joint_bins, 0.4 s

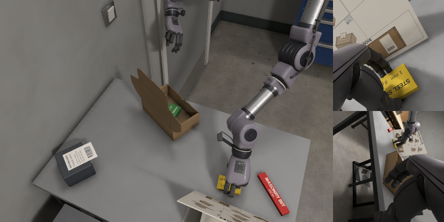R joints 7 -2 94 49 -83 -106, 481 -106 117, 44 23 -87, -18 97 17, 58, tips 15 11 124, 24 83 125, 5 83 125, -11 40 66, -27 38 60. L joints 19 23 40 -11 -39 61, 483 593 19, -1 0 -100, -55 -84 0, 49, tips 15 -15 124, 23 -79 125, 5 -79 125, -12 -41 58, -27 -39 53. Torso joints 690. Base. Camera 785 963 1012, -14 -61 -78, -96 29 -5

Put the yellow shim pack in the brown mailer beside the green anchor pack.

128 128 128 128 128 128 154 128 128 128 128 128 128 128 128 128 128 128 128 128 128 128 101 134 215 173 72 66 92 128 128 128 128 127 128 128 127 128 128 127 127 128 127 127 128 128 128 128
